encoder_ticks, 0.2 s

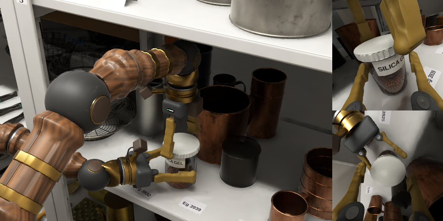R joints 130 -1 -2 52 2 -77 90, 611 -240 122, 0 0 -100, 100 -3 0, 100. L joints 85 -9 76 67 -10 39 106, 613 -242 57, 78 -62 -9, -62 -78 0, 100. Torso joints 630. Camera -46 -611 670, 72 45 -53, 53 -85 0
3525,2037,2022,2643,2076,1177,3076,100,3011,1949,2915,2815,1933,2491,3256,100,630

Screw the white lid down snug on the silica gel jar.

3635,2053,2013,2798,2069,1231,3054,100,3019,1985,2914,2898,1938,2536,3248,100,630
